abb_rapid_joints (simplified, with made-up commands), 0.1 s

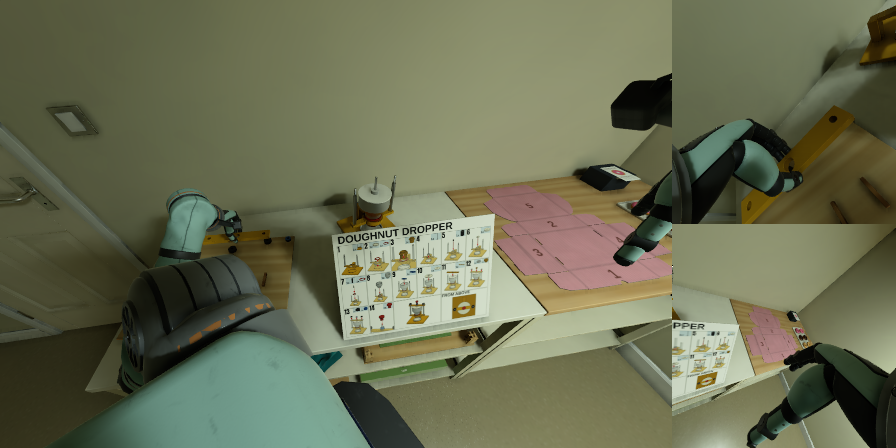R joints 137 46 -92 107 -110 92 -118, 405 10 482, 0 0 -100, 100 0 0, 81, tips 13 -10 103, 18 89 104, 3 90 105. L joints -29 23 68 129 75 -113 52, 103 613 195, -1 0 -100, -53 -85 0, 23, tips 13 -23 104, 17 -58 105, 3 -58 105. Torso joints 320. Base. Head 52 41. Camera 70 68 655, 42 59 -69, 79 -61 -4
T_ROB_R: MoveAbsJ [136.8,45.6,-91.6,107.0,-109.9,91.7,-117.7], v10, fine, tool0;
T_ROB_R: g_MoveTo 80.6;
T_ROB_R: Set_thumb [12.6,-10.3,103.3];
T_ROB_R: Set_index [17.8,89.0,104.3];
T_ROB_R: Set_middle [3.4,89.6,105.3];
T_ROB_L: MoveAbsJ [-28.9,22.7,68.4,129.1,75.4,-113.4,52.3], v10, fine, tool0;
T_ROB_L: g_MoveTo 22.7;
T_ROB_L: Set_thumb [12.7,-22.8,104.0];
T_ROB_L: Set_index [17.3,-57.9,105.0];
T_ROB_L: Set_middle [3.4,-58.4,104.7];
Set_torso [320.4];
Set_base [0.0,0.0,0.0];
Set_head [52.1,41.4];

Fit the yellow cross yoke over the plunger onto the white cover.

T_ROB_R: MoveAbsJ [136.7,45.6,-91.6,107.0,-109.9,91.6,-117.6], v10, fine, tool0;
T_ROB_L: MoveAbsJ [-25.8,30.4,62.6,130.6,77.6,-120.9,65.9], v400, fine, tool0;
T_ROB_L: g_MoveTo 7.8;
T_ROB_L: Set_thumb [14.5,-40.1,98.7];
T_ROB_L: Set_index [16.9,-44.3,101.0];
T_ROB_L: Set_middle [3.6,-52.1,102.8];
Set_base [0.2,-0.2,0.0];
